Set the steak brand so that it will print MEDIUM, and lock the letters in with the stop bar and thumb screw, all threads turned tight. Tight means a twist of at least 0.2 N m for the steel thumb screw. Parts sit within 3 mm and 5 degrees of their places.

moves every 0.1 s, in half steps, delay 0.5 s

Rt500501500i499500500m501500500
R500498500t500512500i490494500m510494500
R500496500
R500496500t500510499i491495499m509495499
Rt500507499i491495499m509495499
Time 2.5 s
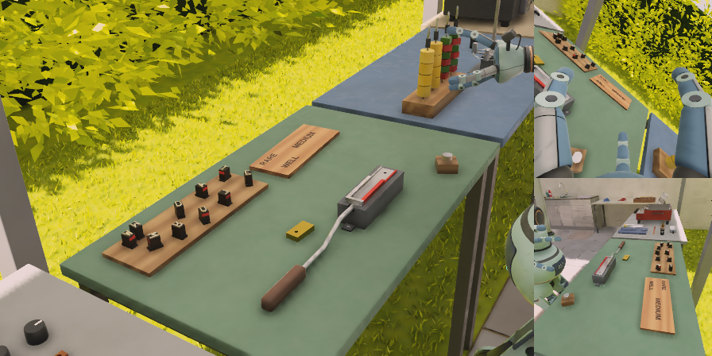C528 R604614597404512524523494597142t500418647i571541647m429541647e644527552

Rt500506500i490495500m510495500
Rt500505500i490494500m510494500
Rt500506500i489494500m511494500
Rt500507500i490494500m510494500
Rt500508500i490494500m510494500
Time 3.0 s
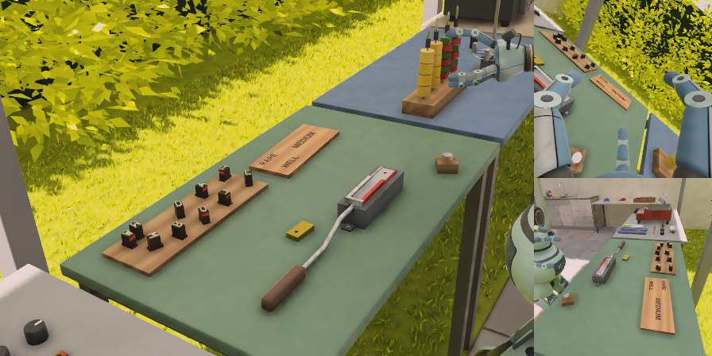C528 R604614597404512524523494597123t500430647i560535647m440535647e644527552

Rt500509500i490494500m510494500 B501502499
Rt500509500i490494500m510494500 B503506497
Rt500509500i490494500m510494500 B506511495
R497498497t500511500i490494500m510494500 B508516493
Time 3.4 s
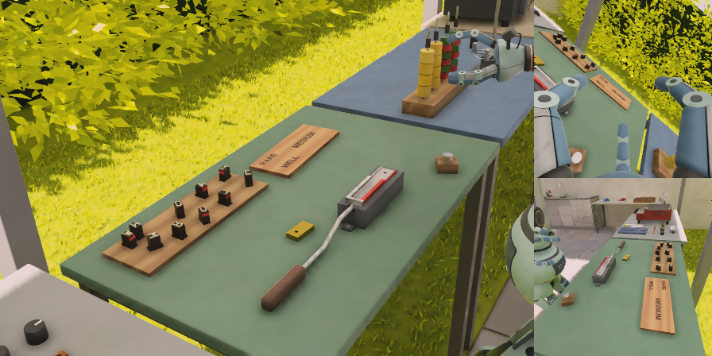C528 R604614597404512524523494597100t500438646i548528647m452528647e644527551

Rt500512500i490494500m510494500 B511520491
Rt500512500i491495500m509495500 B514524489
Rt500512500i495497500m505497500 B516529487
Rt500512500i496498500m504498500 B517532486
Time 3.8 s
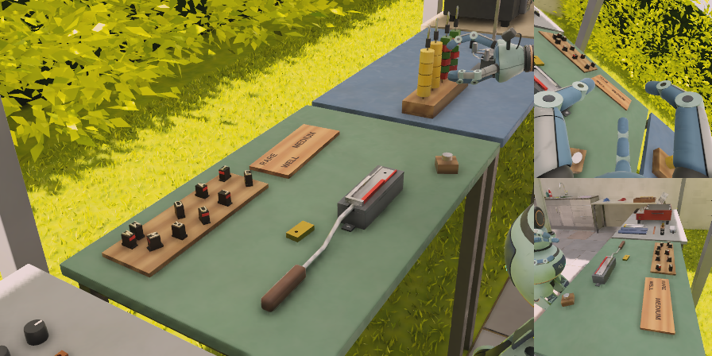C528 R604614597404512524524494597074t500449646i536521647m464521647e643527551

Rt500503499i494497498m506497498 B518533485
Rt500501500i499499500m501499500 B519535484
Rt500505499i495497498m505497498 B520537483
Rt500514495i486492493m514492493 B520536484
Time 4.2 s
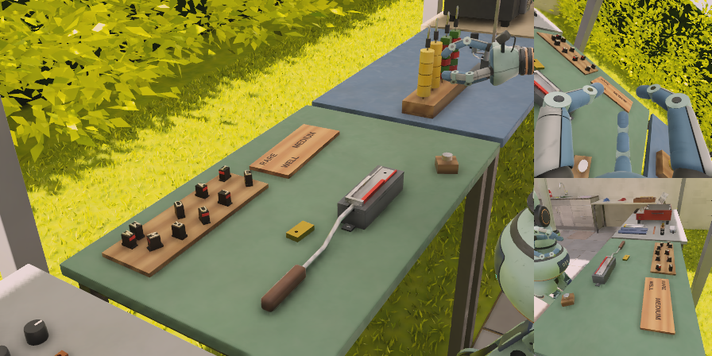C528 R599613592404512527526494596047t500463647i525514647m475514647e637527545

Rt500503501i502501501m498501501 B520536484
Rt500498502 B519535484
B518533485
B516530486
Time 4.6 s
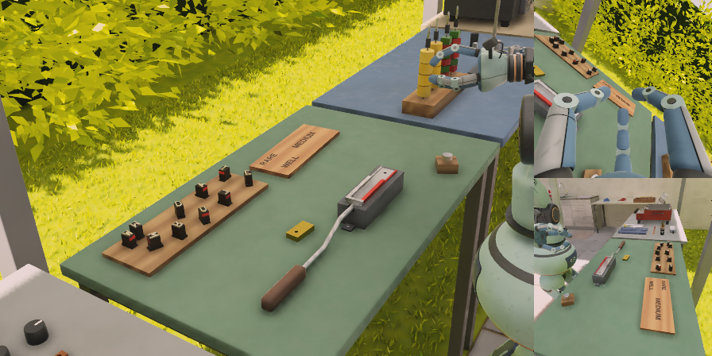C528 R589613583406512531531494595034t500471646i520512646m480512646e625527534

B514526488
B512522490
B510519492
B508514493
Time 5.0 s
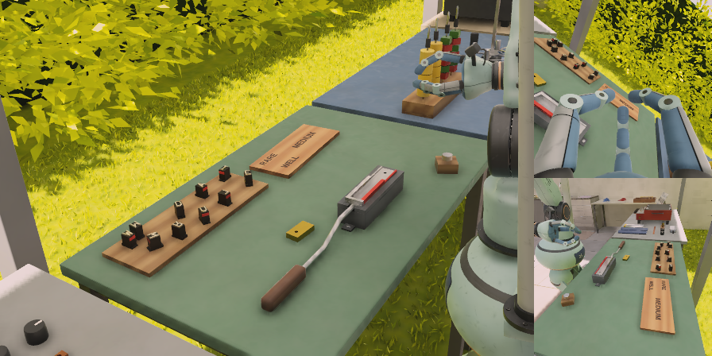C528 R579613575407512536535494593026t500477646i517510645m483510645e612527524

B505509496
hold
hold
hold
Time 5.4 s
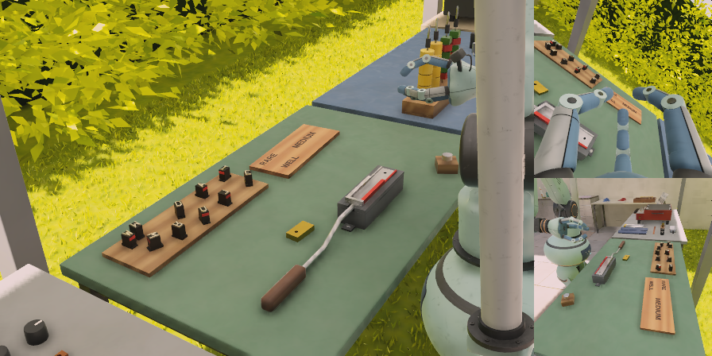C528 R571613568409512539539494592033t500475647i521512647m479512647e603527517

hold
hold
R482506497492490499500
R464514494483480499500
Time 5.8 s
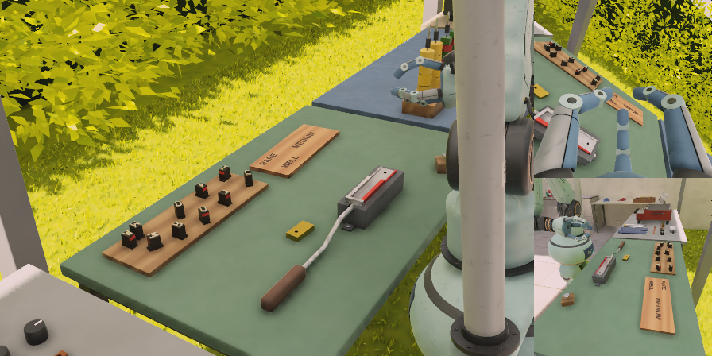C528 R567613566409512541540494591033t500475647i521512647m479512647e599527514

R449516492476474496500
R437516489469468491500
R429514483464462487500
R427512478463462485500
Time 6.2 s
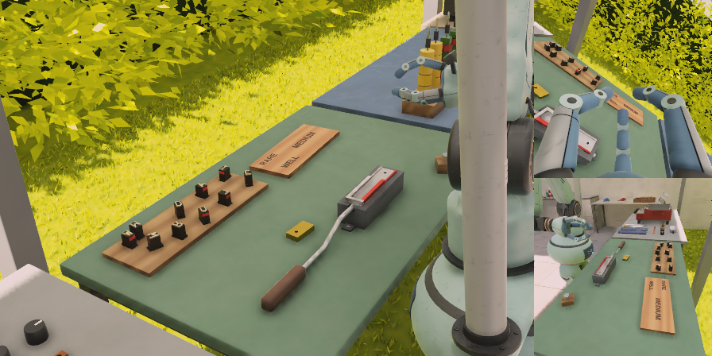C528 R568613566409512540540494591033t500475647i521512647m479512647e599527514

R426510476461460479500
R426506474462460476500
R427504472465460470500
R429502473469462465500
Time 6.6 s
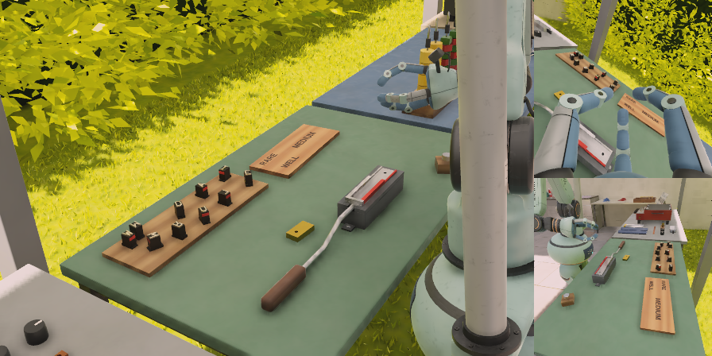C528 R557617564404520520522509597033t500475647i521512647m479512647e593528517

R429498473474464459500
R429496473477466456500
R426496474483468452500
R424498475489470448500
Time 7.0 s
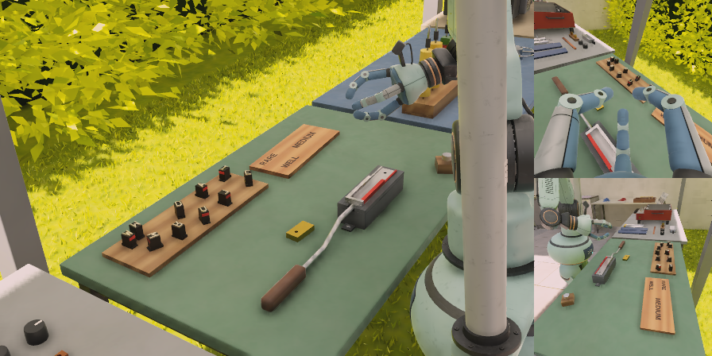C528 R541619557408535483496536593033t500475647i521512647m479512647e583528518

R420500478497472449500
R415506480504474450500
R412514483513480453500
R407520485520484456500
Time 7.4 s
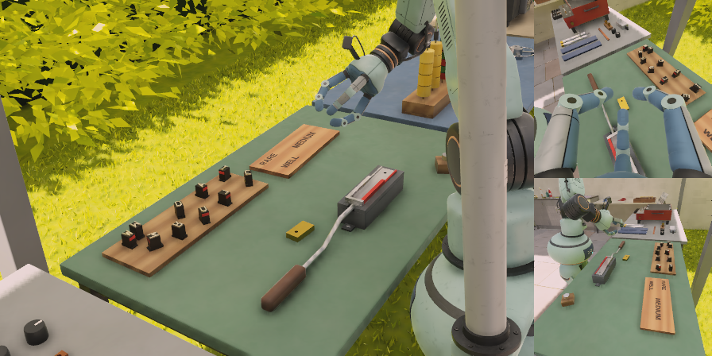C528 R526620550430552452486557581033t500475647i521512647m479512647e571528517

R403528483524486462500
R402536481528488470500
R403542479529492477500
R404548475528494484500
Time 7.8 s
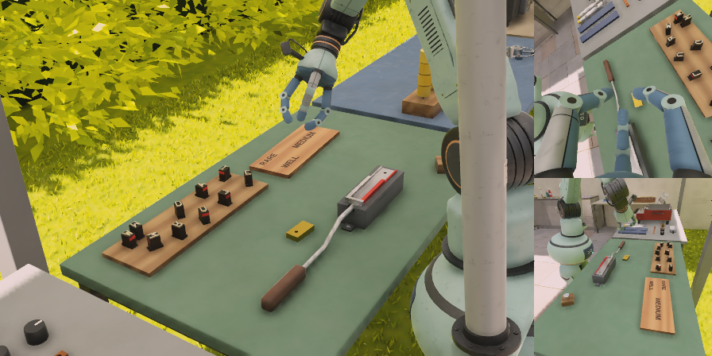C528 R509620545466571438493564577033t500475647i521512647m479512647e557530514

R409550473528496490500
R410552471526496494500
R414552468525498497500
R412554466526498500500
